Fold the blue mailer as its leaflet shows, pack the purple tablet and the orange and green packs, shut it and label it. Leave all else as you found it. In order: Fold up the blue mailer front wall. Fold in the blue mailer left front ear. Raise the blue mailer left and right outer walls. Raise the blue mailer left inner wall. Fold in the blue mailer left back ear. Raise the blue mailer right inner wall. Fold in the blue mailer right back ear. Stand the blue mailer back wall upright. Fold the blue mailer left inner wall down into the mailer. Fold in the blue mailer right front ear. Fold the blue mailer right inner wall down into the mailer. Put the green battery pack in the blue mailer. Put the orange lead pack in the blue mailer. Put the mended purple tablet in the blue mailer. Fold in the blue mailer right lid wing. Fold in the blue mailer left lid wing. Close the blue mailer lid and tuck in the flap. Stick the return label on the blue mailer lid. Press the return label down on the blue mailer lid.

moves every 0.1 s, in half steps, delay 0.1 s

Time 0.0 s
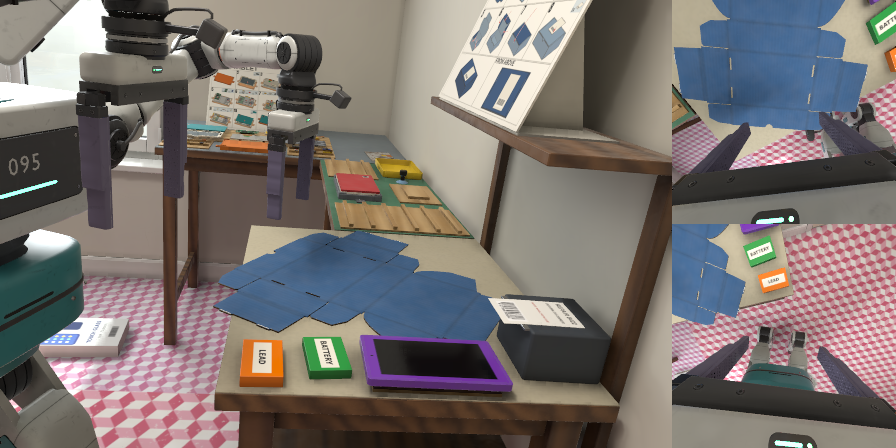C520 R448558405500600500470500405128e420503337 L487580491500600500470500405128e433520543

hold
R500496500 L500496500
R500484500e500484500 L500484500e500484500
R500470500e500468500 L500470500e500468500
R500458500e500458500 L500458500e500458500
R500448500e499456502 L500448500e498454499
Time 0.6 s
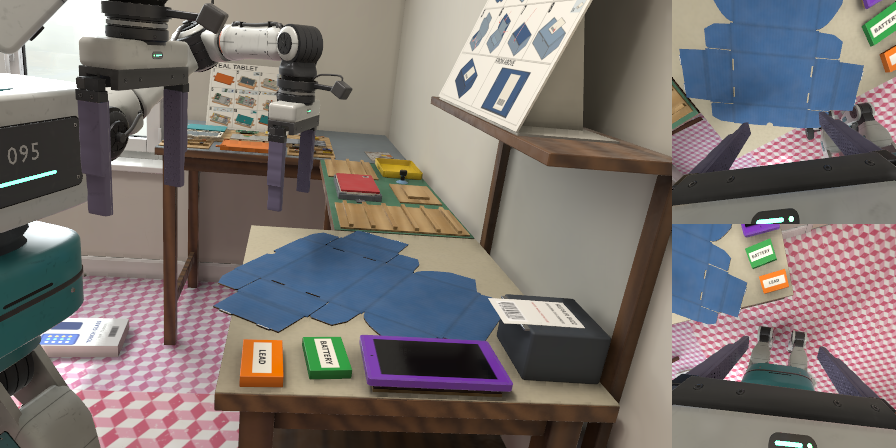C520 R448553405500600500470500405128e420500337 L487576491500600500470500405128e433516543

R500448500e499456502 L500448500e498454499
R500456500e500458500 L500456500e500458500
R500460500e500458500 L500460500e500458500
R500462500e500458500 L500462500e500458500
R500460500e500460500 L500460500e500460500
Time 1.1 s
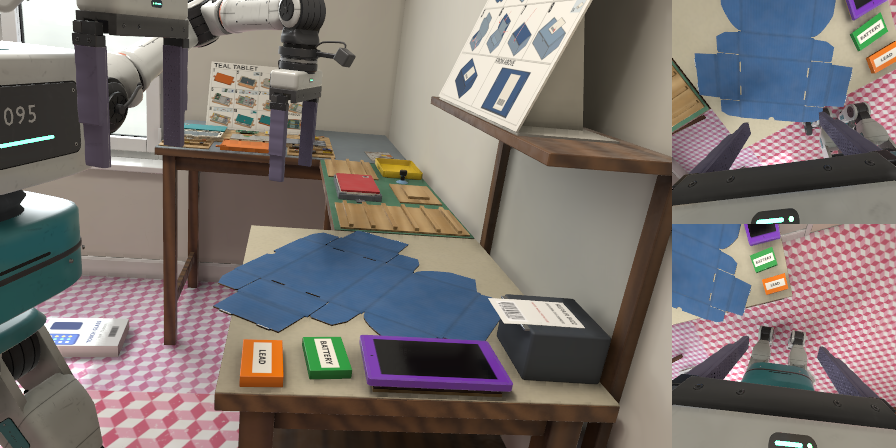C520 R448541405500600500470500405128e420488337 L487563491500600500470500405128e433504543

R500462500e500462500 L500462500e500462500
R500462500e500462500 L500462500e500462500
R500464500e501462498 L500464500e502462501
R500472500e502464497 L500472500e503466502
Re501478498 Le502482501
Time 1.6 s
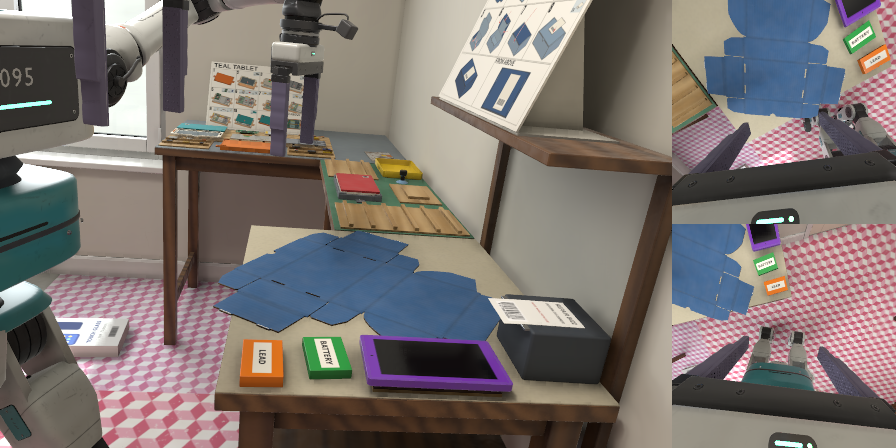C520 R448530405500600500470500405128e420477337 L487552491500600500470500405128e433493543

hold
hold
hold
hold
hold
R498500503502502501500
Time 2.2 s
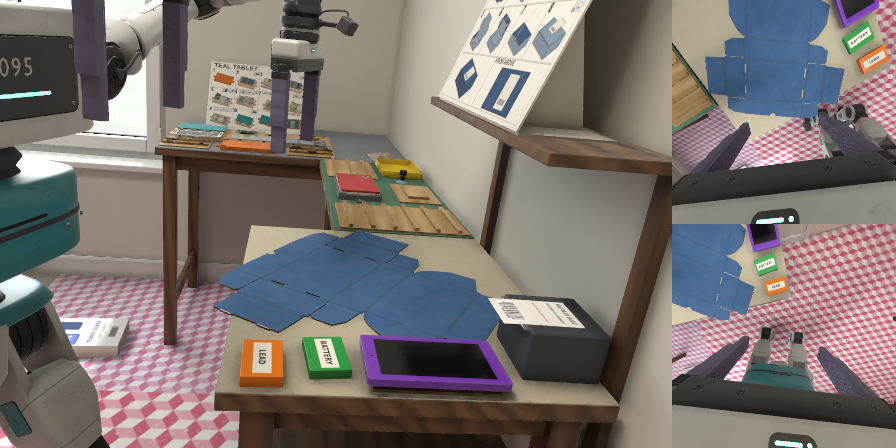C520 R448530405500600500470500405128e420474337 L487552491500600500470500405128e433491543

R492502511508506506500
R484504523519512511500
R476504537529518518500
R467498550539526528500
R461488561546536538500e505536459
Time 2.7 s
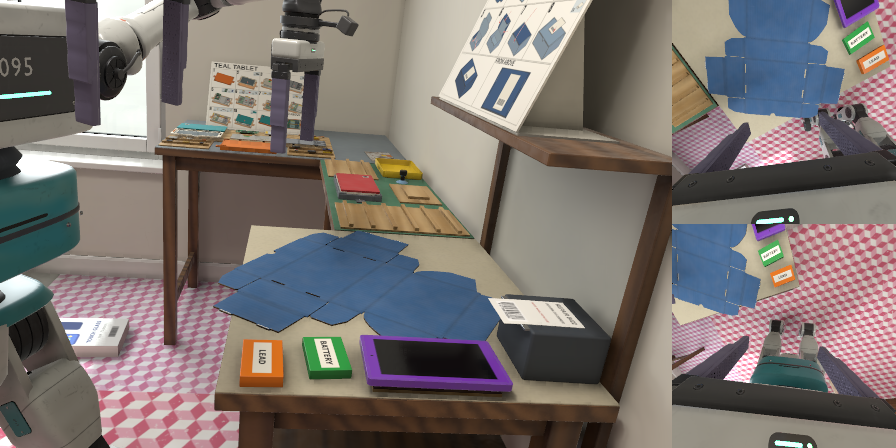C520 R445530410493599513462509408128e421478333 L487552491500600500470500405128e433491543

R461470568552544547500e502542452
R466448571556552560500e501554447
R476422567559558572500e498564442
R499398556560564585500e493572438
R529380535562566599500e487578436
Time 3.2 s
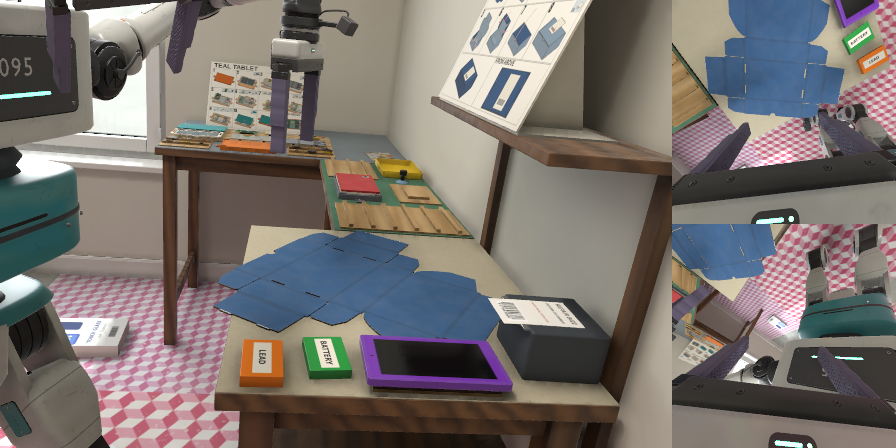C520 R436520428468569565419517443128e422490320 L487552491500600500470500405128e433491543

R563372508560568612500e478586435
R600378474559566624500e468586438
R635400439560562632500
R661436407560558639500
R675484377562552643500
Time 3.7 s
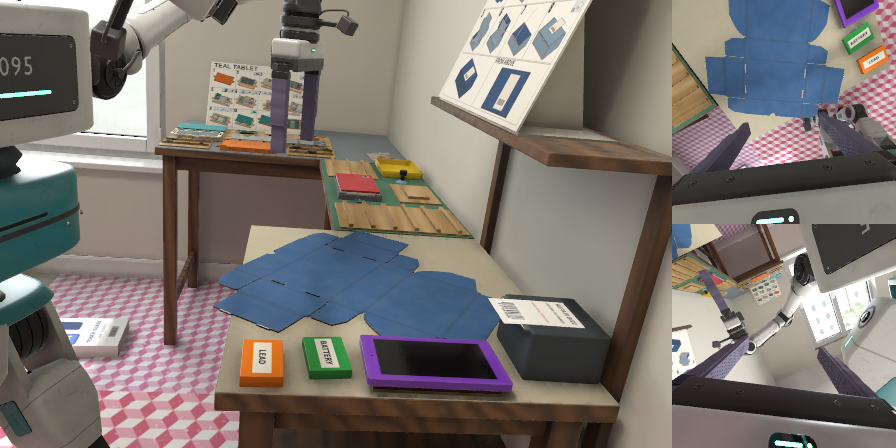C520 R456488427491492599423438489128e415511304 L487552491500600500470500405128e433491543

R673536356565548643500
R657588347564544640500
R628632346563540634500
R594664353562538626500
R555684369558536618500
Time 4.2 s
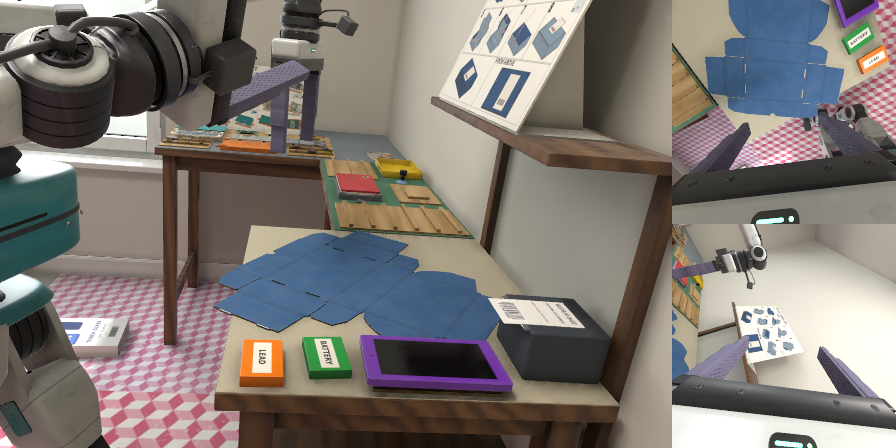C520 R499502389563476574527418450128e398529293 L487552491500600500470500405128e433491543

R521688389553534607500
R492678408549532597500
R471660427542528585500
R458636445535524572500
R454610462525520558500
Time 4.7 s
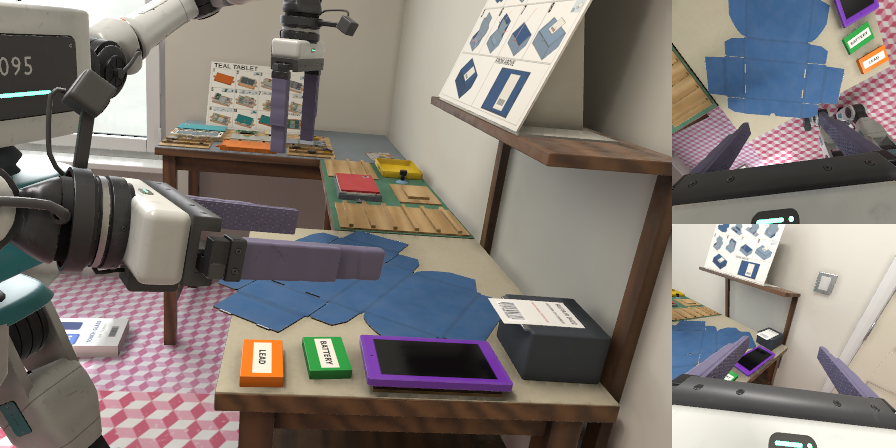C520 R503550360585522548550498413128e381536289 L487552491500600500470500405128e433491543

R459582475518516543500
R472554485513510529500
R486526492506506516500
R495508496
hold
